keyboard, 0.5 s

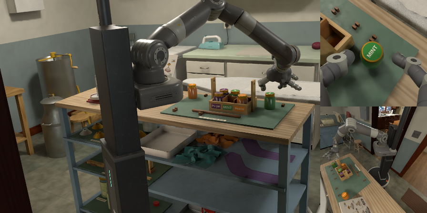R 529 510 1743, -2 71 71, 100 -1 4, 62, tips 0 -44 176, 30 125 157, 0 41 178, -30 125 157. Base. Camera 645, -2 31 95, 100 8 0

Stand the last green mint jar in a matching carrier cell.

> a1 f36 w21
